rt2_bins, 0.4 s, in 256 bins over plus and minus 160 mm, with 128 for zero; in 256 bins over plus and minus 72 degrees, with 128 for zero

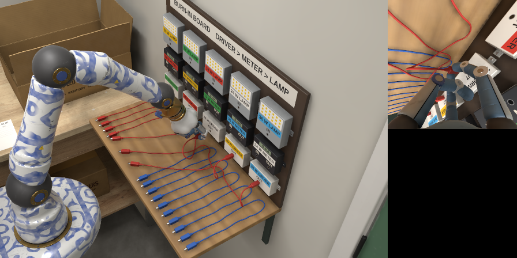R 589 21 69, 50 0 -86, 86 0 50, 18, tips 0 28 100, 11 2 144, -12 3 143. Base. Camera 25 -831 1053, 40 61 -68, 85 -53 2

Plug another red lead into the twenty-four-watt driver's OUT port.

0 141 129 128 128 127 125 249 128 128 128 128 128 128 128 128 128 128 128 128
